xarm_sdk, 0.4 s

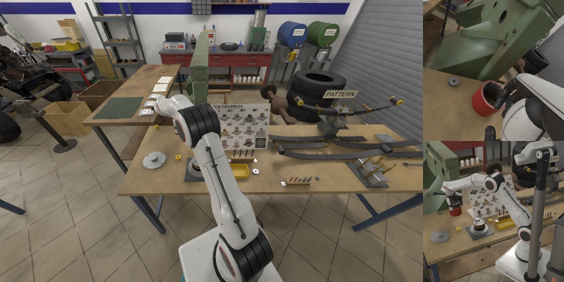R 790 -35 95, -1 0 -100, 59 -81 -1, 24, tips 24 35 155, 24 98 156, 9 62 105, -14 57 94, -31 55 85. Base. Camera 17 122 720, 66 -31 -69, -42 -91 0
arm.set_servo_cartesian([790.0, -35.0, 95.0, -179.5, 0.6, 36.2])
arm.set_gripper_position(148)
arm.move_thumb(24.0, 34.7, 154.7)
arm.move_index(23.9, 98.1, 156.3)
arm.move_middle(9.2, 61.6, 104.8)
arm.move_ring(-14.1, 57.2, 93.6)
arm.move_little(-30.7, 55.0, 84.8)
base.move(0.0, 0.0, 0.0)

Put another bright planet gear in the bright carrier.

arm.set_servo_cartesian([860.5, -31.7, 88.4, -179.8, -0.3, 53.1])
arm.set_gripper_position(149)
arm.move_thumb(24.0, 34.8, 154.7)
arm.move_index(24.0, 98.0, 156.0)
arm.move_middle(9.3, 61.5, 104.6)
arm.move_ring(-14.3, 57.3, 93.5)
arm.move_little(-30.4, 55.0, 84.9)
